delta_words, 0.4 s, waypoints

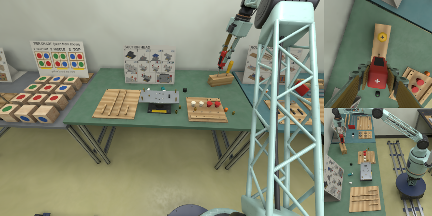R 453 452 946, -14 99 -3, 25 1 -97, 41. Camera 674, 0 72 69, 100 0 0

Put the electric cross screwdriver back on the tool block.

R down 33 ccw 1 tipleft 1 close 11
